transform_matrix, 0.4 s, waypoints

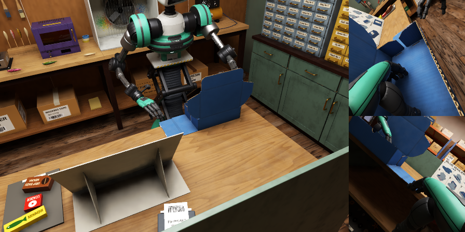R 437 -266 782, 50 20 -84, 79 31 54, 96, tips 15 -12 123, 21 104 125, 4 106 125, -12 107 121, -28 104 102. L 603 31 816, 2 -1 -100, -22 98 -2, 83, tips 15 4 124, 21 -94 126, 4 -94 125, -13 -97 122, -27 -96 107. Base. Camera 1536 -544 1584, -77 27 -58, 37 93 -6
right matrix: -0.366 0.786 0.499 0.437 0.931 0.305 0.202 -0.266 0.006 0.538 -0.843 0.782; gripper: 0.096; thumb: 0.015 -0.012 0.123; index: 0.021 0.104 0.125; middle: 0.004 0.106 0.125; ring: -0.012 0.107 0.121; little: -0.028 0.104 0.102
left matrix: -0.975 -0.220 0.020 0.603 -0.220 0.975 -0.012 0.031 -0.017 -0.016 -1.000 0.816; gripper: 0.083; thumb: 0.015 0.004 0.124; index: 0.021 -0.094 0.126; middle: 0.004 -0.094 0.125; ring: -0.013 -0.097 0.122; little: -0.027 -0.096 0.107
base: 0.000 0.000 0.000

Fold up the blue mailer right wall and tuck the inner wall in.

right matrix: -0.204 0.813 0.545 0.464 0.979 0.168 0.115 -0.259 0.001 0.557 -0.831 0.725; thumb: 0.016 -0.012 0.123; index: 0.021 0.105 0.124; ring: -0.012 0.106 0.121; little: -0.028 0.105 0.103
left matrix: -0.976 -0.219 0.006 0.601 -0.219 0.976 -0.001 0.033 -0.005 -0.002 -1.000 0.798; gripper: 0.082; thumb: 0.015 0.001 0.125; index: 0.021 -0.095 0.126; middle: 0.004 -0.095 0.125; little: -0.028 -0.096 0.106
